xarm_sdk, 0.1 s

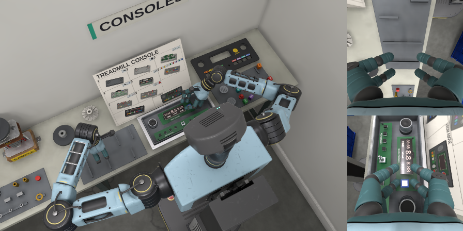R 416 -109 66, -1 66 -75, 100 1 0, 22, tips 19 -19 131, 19 19 131, -19 19 131, -19 -19 131. L 367 343 131, 0 0 -100, -100 -1 0, 39, tips 19 28 112, 19 -27 112, -19 -27 112, -19 27 112. Base. Camera -118 229 1435, 34 -17 -92, -45 -89 0
right.set_servo_cartesian([415.5, -109.2, 65.8, -179.8, -41.6, 90.2])
right.set_gripper_position(164)
right.move_thumb(18.6, -19.2, 130.8)
right.move_index(18.6, 18.6, 131.1)
right.move_middle(-18.6, 18.7, 131.0)
right.move_ring(-18.6, -18.6, 131.0)
left.set_servo_cartesian([367.1, 343.1, 130.5, -180.0, 0.1, -89.6])
left.set_gripper_position(294)
left.move_thumb(18.6, 27.5, 111.8)
left.move_index(18.6, -27.3, 111.8)
left.move_middle(-18.6, -27.3, 111.8)
left.move_ring(-18.6, 27.3, 111.6)
base.move(0.0, 0.0, 0.0)

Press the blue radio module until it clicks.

right.set_servo_cartesian([415.4, -109.1, 65.6, -179.7, -41.7, 90.1])
right.set_gripper_position(105)
right.move_thumb(18.6, -15.2, 130.8)
right.move_index(18.6, 13.6, 131.1)
right.move_middle(-18.6, 13.7, 131.0)
right.move_ring(-18.6, -13.6, 131.0)
left.set_servo_cartesian([367.1, 343.2, 130.5, -180.0, 0.2, -89.6])
left.move_thumb(18.5, 27.6, 111.9)
left.move_index(18.6, -26.5, 111.0)
left.move_middle(-18.6, -27.4, 111.9)
left.move_ring(-18.6, 26.7, 110.9)
